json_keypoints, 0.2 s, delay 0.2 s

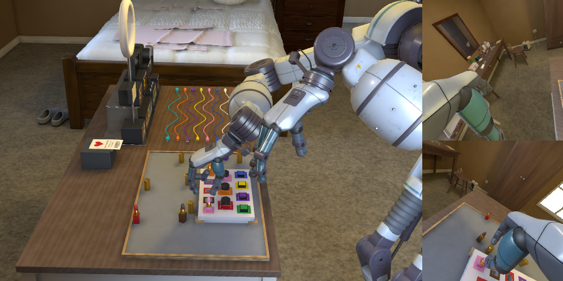R 756 -154 112, 3 -1 -100, 90 -44 3, 17, tips 21 32 153, 23 84 155, 9 54 91. L 748 258 433, 0 0 -100, -94 -34 0, 119, tips 22 14 152, 30 -130 154, 6 -130 154. Camera 1245 1068 962, -34 -82 -46, -93 38 2
{"right": {"points": [752.8, -153.2, 232.0, 740.0, -146.5, 111.5, 773.0, -162.5, 112.7], "thumb": [21.1, 31.8, 153.1], "index": [22.7, 83.6, 154.5], "middle": [8.7, 54.3, 91.5]}, "left": {"points": [748.4, 257.7, 552.8, 683.0, 234.1, 432.8, 813.7, 281.6, 432.8], "thumb": [21.6, 13.5, 151.9], "index": [29.9, -129.7, 153.6], "middle": [5.8, -130.2, 154.5]}}

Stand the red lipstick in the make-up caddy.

{"right": {"points": [834.0, -171.5, 239.5, 819.5, -164.8, 119.2, 851.9, -179.7, 119.8], "thumb": [21.0, 32.6, 153.2], "index": [22.7, 83.1, 154.5], "middle": [8.7, 54.8, 92.3]}, "left": {"points": [749.3, 257.7, 551.9, 683.7, 234.1, 431.9, 814.4, 281.5, 431.8]}}
